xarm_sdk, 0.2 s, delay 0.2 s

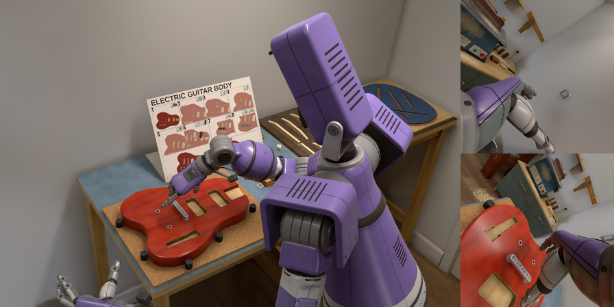R 526 -61 119, 40 -19 -90, 39 92 -3, 71, tips 15 -12 123, 15 105 124, 6 44 74, -10 40 66. L 430 432 309, 72 -70 0, -69 -71 12, 96, tips 15 12 123, 21 -106 124, 4 -106 125, -13 -107 122. Base. Camera -164 978 1181, 37 -73 -58, -88 -48 5
right.set_servo_cartesian([525.7, -61.4, 119.0, -178.3, 26.2, 157.7])
right.set_gripper_position(632)
right.move_thumb(14.6, -12.0, 122.7)
right.move_index(14.7, 105.0, 123.5)
right.move_middle(6.0, 43.7, 74.1)
right.move_ring(-9.7, 40.2, 65.7)
left.set_servo_cartesian([430.5, 431.8, 308.9, 87.7, -82.9, 48.2])
left.set_gripper_position(850)
left.move_thumb(15.0, 12.0, 123.1)
left.move_index(21.1, -105.6, 124.2)
left.move_middle(4.0, -106.2, 125.3)
left.move_ring(-12.5, -106.9, 121.5)
base.move(0.0, 0.0, 0.0)

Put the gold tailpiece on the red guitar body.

right.set_servo_cartesian([525.7, -61.3, 118.8, -178.3, 26.2, 157.7])
right.set_gripper_position(634)
right.move_thumb(14.7, -12.6, 122.5)
right.move_index(14.8, 105.3, 123.4)
right.move_middle(6.0, 43.5, 73.7)
right.move_ring(-9.6, 40.2, 65.8)
base.move(-2.2, -6.5, 0.5)
